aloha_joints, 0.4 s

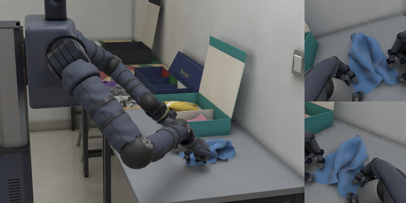R joints 35 39 -63 100 -149 44 -119, 524 -79 819, -4 41 -91, 99 13 2, 8, tips 15 30 124, 16 63 125, 6 43 74, -10 40 66, -21 39 59. L joints 54 33 -92 103 13 -55 107, 514 23 820, 6 -40 -92, -99 -11 -2, 10, tips 15 -29 124, 16 -64 125, 7 -44 74, -10 -40 66, -22 -39 60. Torso joints 742. Base. Camera -38 -1567 1556, 25 92 -31, 97 -25 2
[0.948, 0.575, -1.611, 1.796, 0.220, -0.965, 1.871, 0.10, 0.015, -0.029, 0.124, 0.016, -0.064, 0.125, 0.007, -0.044, 0.074, -0.010, -0.040, 0.066, -0.022, -0.039, 0.060, 0.610, 0.686, -1.097, 1.750, -2.597, 0.765, -2.072, 0.09, 0.015, 0.030, 0.124, 0.016, 0.063, 0.125, 0.006, 0.043, 0.074, -0.010, 0.040, 0.066, -0.021, 0.039, 0.059, 0.742, 0.000, 0.000, 0.000]

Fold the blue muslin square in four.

[0.966, 0.570, -1.590, 1.770, 0.257, -0.968, 1.857, 0.32, 0.014, -0.015, 0.124, 0.015, -0.079, 0.125, 0.007, -0.044, 0.074, -0.010, -0.040, 0.066, -0.022, -0.039, 0.060, 0.636, 0.685, -1.096, 1.743, -2.567, 0.772, -2.087, 0.32, 0.015, 0.015, 0.124, 0.015, 0.078, 0.125, 0.006, 0.043, 0.074, -0.010, 0.041, 0.066, -0.021, 0.039, 0.060, 0.742, 0.000, 0.000, 0.000]
